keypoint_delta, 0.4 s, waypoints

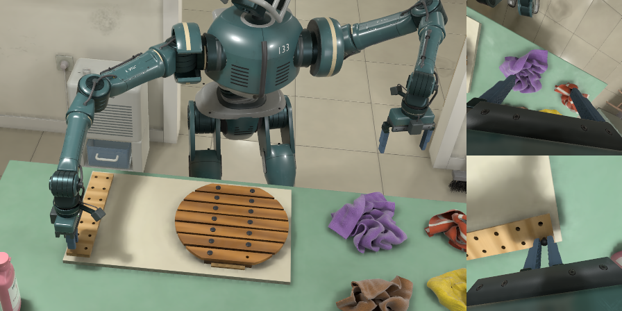R -334 1389 1219, 0 100 0, -7 0 -100, 14. L 544 1200 1450, 0 100 0, 98 0 18, 110. Base. Camera 2218, 4 66 75, 100 -6 0

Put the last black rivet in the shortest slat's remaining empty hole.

R532454498499499493500499507 L500500500 B500500500
